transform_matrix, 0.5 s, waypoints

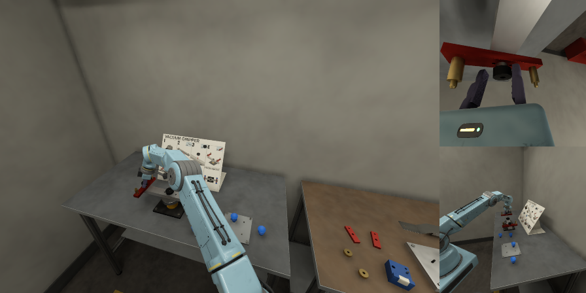R 786 23 129, 13 35 -93, -93 36 1, 44. Base. Camera 11 128 747, 68 -54 -50, -62 -79 0
matrix: -0.336 -0.933 0.126 0.786 -0.864 0.359 0.352 0.023 -0.374 0.009 -0.927 0.129; gripper: 0.044
base: 0.000 0.000 0.000

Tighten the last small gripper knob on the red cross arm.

matrix: -0.321 -0.939 0.121 0.787 -0.870 0.343 0.353 0.023 -0.373 0.008 -0.928 0.128; gripper: 0.000
